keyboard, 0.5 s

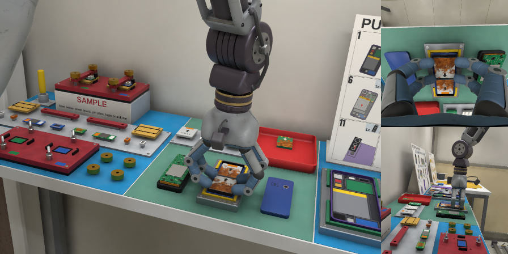R 81 375 592, 0 100 0, -95 0 31, 34, tips 19 -25 131, 18 25 131, -18 25 131, -18 -25 131. Camera 391, 2 41 91, 100 -6 0

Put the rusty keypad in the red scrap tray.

> r5 x15 thumb 0 -1 -1 index 0 -3 -2 middle 0 -3 -2 ring 0 3 -2
